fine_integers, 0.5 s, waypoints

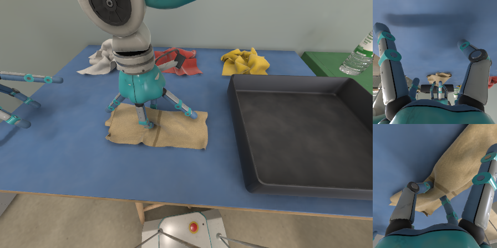R 380 35 27, -1 0 -100, -97 24 1, 20, tips 0 -15 124, 98 0 107, 0 19 124, -99 0 105. L 418 304 45, -10 -45 -89, 83 46 -32, 109, tips 0 61 123, 93 0 112, 0 -61 123, -95 0 109. Base. Head -9 52. Camera 151 -11 278, 61 -9 -79, -15 -99 0
38026,3530,2748,19280,-24640,-106,2007,0,-1481,12393,9801,0,10684,0,1866,12427,-9947,0,10538,41802,30388,4499,14118,25604,-6857,10943,0,6139,12321,9273,0,11160,0,-6144,12337,-9540,0,10935,0,0,0,-1503,9021

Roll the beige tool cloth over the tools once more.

38064,3505,2694,19279,-24641,-93,0,0,-104,11990,9996,0,10474,0,266,11939,-9954,0,10514,41822,30392,4490,14117,25607,-6857,10991,0,6157,12316,9605,0,10832,0,-6180,12330,-9608,0,10896,7,0,0,-1501,9020
